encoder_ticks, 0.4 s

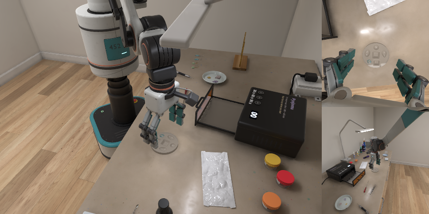R joints 5 66 128 0 90 -29, 814 -71 806, 0 0 -100, 40 -91 0, 105. Torso joints 126. Camera 1249 -271 1281, -71 32 -63, 44 90 -4
2107,2804,3507,2046,3071,1718,105,126

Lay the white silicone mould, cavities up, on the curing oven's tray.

2107,2810,3512,2048,3069,1719,105,126
